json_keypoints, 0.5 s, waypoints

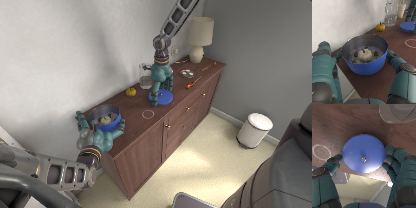R 586 -614 38, 0 -1 -100, -3 -100 1, 162, tips 0 -96 232, 37 88 234, 0 94 235, -37 88 235. L 783 -262 41, 44 -86 -26, -90 -42 -15, 156, tips 0 96 232, 37 -134 229, 0 -89 235, -37 -134 229. Camera 312 138 661, 28 -69 -67, -92 -38 0
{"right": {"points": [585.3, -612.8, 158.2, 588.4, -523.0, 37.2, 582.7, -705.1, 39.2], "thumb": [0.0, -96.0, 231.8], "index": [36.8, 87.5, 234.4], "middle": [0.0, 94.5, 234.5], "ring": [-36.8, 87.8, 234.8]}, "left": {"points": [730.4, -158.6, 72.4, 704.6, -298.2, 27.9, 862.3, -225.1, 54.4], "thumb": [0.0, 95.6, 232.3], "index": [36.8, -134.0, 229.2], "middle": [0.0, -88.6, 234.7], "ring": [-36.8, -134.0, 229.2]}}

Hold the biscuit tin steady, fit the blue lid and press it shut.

{"right": {"points": [609.7, -574.9, 252.1, 607.0, -492.1, 131.5, 614.3, -659.5, 132.7], "thumb": [0.0, -84.9, 233.8], "index": [36.9, 83.4, 234.8], "middle": [0.0, 86.7, 235.6], "ring": [-36.9, 83.9, 235.4]}, "left": {"points": [730.2, -158.2, 72.2, 711.3, -294.7, 28.6, 855.4, -227.7, 53.2], "thumb": [0.0, 85.7, 233.5], "index": [36.9, -141.8, 223.8], "middle": [0.0, -73.8, 235.7], "ring": [-36.9, -141.8, 223.8]}}
